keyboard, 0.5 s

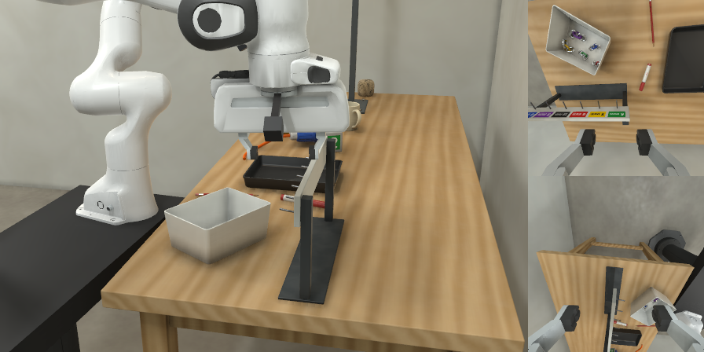R 26 289 886, 5 100 4, -99 4 14, 80. L 35 274 1400, -5 100 -6, 29 7 96, 45. Camera 639, 0 35 94, 100 1 0

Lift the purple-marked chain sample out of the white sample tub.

L> a34 f29 s24 i2 q31 j6
